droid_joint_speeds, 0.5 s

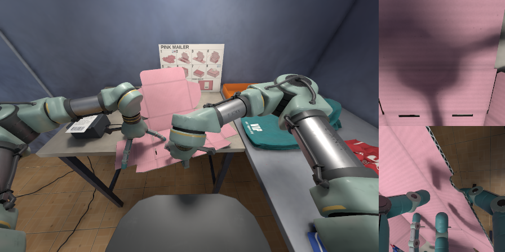R joints 99 13 -93 129 -142 106 125, 404 26 887, 40 13 -91, -71 68 -21, 34, tips 0 -26 143, 25 15 145, -17 10 141. L joints 93 41 -91 109 -129 119 77, 464 211 856, -2 10 -99, 66 75 6, 142, tips 0 109 127, 96 -55 129, -97 -55 128. Torso joints 250. Base. Camera 107 -2 1293, 74 -2 -67, -2 -100 0

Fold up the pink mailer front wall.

[0.04, -0.02, 0.11, -0.34, 0.36, -0.01, -0.34, 0.88, 0.000, 0.039, -0.010, -0.046, -0.026, -0.017, 0.048, -0.027, -0.016, 0.00, 0.00, 0.00, 0.00, 0.00, 0.00, 0.00, 0.00, 0.000, 0.000, 0.000, 0.000, 0.000, 0.000, 0.000, 0.000, 0.000, 0.000, 0.000, 0.000, 0.000]
